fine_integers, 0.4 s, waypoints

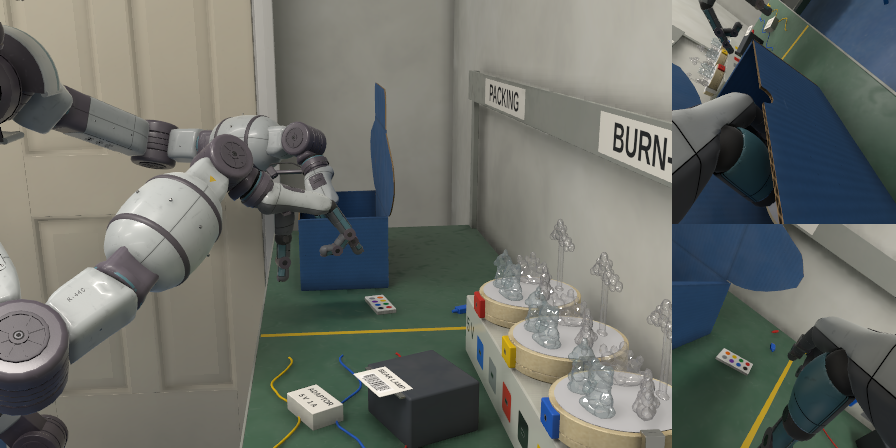R 711 -92 138, 24 7 -97, 95 19 25, 92, tips 21 -14 152, 24 129 153, 7 69 128. L 754 269 66, 35 3 -94, -10 100 0, 13, tips 21 -39 153, 30 -74 154, 6 -72 154. Base. Camera 699 -1382 538, 3 97 -25, 100 -4 -2
71071,-9198,13811,18844,23160,3146,9236,2138,-1371,15187,2380,12923,15290,673,6887,12762,75392,26854,6637,-1360,27814,200,1347,2120,-3920,15283,2988,-7408,15392,573,-7206,15367,0,0,0

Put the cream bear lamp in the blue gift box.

71056,-9200,13820,18861,23124,3186,8573,2125,-1353,15192,2158,12962,15250,812,5443,9274,75384,26844,6725,-1357,27794,209,127,2172,-6247,14476,2931,-6113,14911,654,-6129,14796,50,29,6
